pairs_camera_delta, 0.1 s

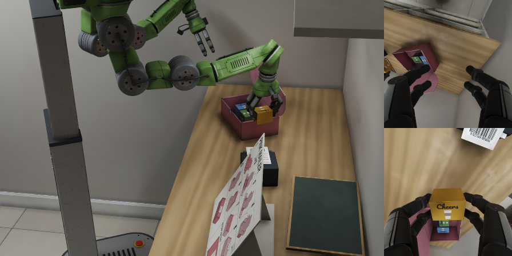R 260 -58 2004, -3 78 63, -95 17 -25, 57, tips 18 -37 146, 18 36 147, -18 36 147, -18 -37 147. L 71 -338 2362, 42 88 20, 2 -22 97, 70, tips 18 43 147, 18 -43 147, -18 -43 147, -18 43 147. Base. Camera 1931, -3 -88 -48

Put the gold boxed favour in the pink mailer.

R: position x=-4 y=-18 z=+46 rotation rx=+0.1 ry=+0.0 rz=+0.0 grip=-15 thumb thumb_x=+0 thumb_y=+10 thumb_z=-2 index index_x=+0 index_y=-16 index_z=-3 middle middle_x=+0 middle_y=-16 middle_z=-3 ring ring_x=+0 ring_y=+17 ring_z=-3 | L: position x=+0 y=+0 z=+1 rotation rx=-0.1 ry=+0.0 rz=+0.0 grip=-1 thumb thumb_x=+0 thumb_y=+0 thumb_z=-1 index index_x=+0 index_y=+0 index_z=+0 middle middle_x=+0 middle_y=+0 middle_z=+0 ring ring_x=+0 ring_y=+0 ring_z=-1 | base forward=+0 left=+0 turn_left=+0.0
